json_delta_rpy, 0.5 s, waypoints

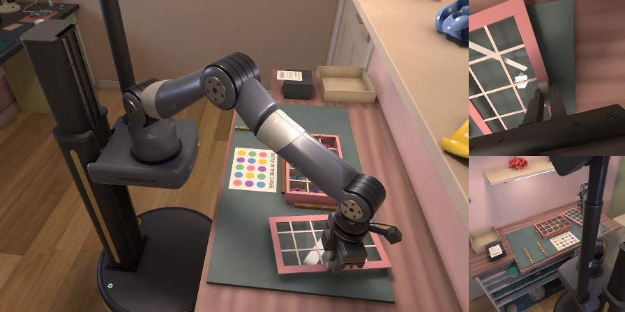R 579 -361 50, 0 0 -100, 17 -99 0, 13. Base. Camera 391 -794 734, -8 75 -66, 99 10 0

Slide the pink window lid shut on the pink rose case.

{"arm": {"position": {"x": -36.6, "y": 32.0, "z": 56.2}, "rotation": {"roll": -0.1, "pitch": 0.0, "yaw": -12.5}, "grip": 0.08}, "base": {"forward": 0.0, "left": -0.2, "turn_left": 0.0}}
